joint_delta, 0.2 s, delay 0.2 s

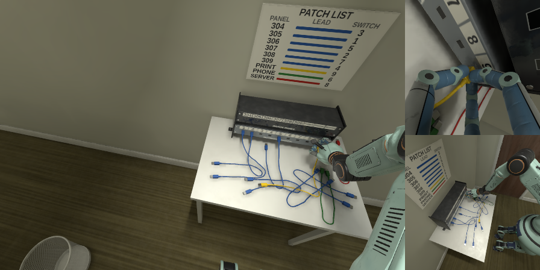R joints 24 48 104 -34 -38 75, 617 -206 86, 81 -2 -58, 29 -85 44, 5, tips 0 -14 146, 3 1 140, -13 6 146. Torso joints 266. Base. Camera 46 226 758, 61 13 -78, 21 -98 0

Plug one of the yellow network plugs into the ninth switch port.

R501497505500496498505t500496500i503502500m497502500 B500500500
